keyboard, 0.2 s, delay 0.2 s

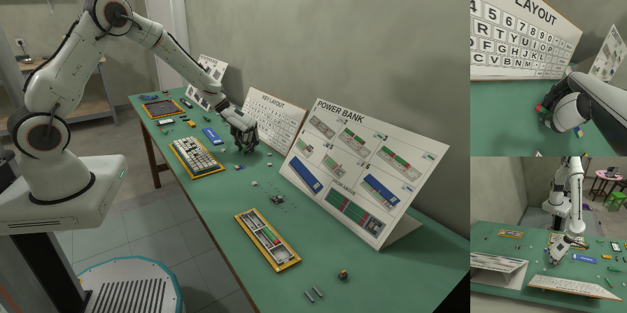R 24 535 1000, 1 100 0, 96 0 -28, 13, tips 22 49 177, 34 83 178, 9 83 178, -14 58 80, -31 59 73. Base. Camera 557, -2 50 86, 100 3 0

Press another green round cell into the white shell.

> d1 r39 s17 e5 x13 ring -1 1 -1
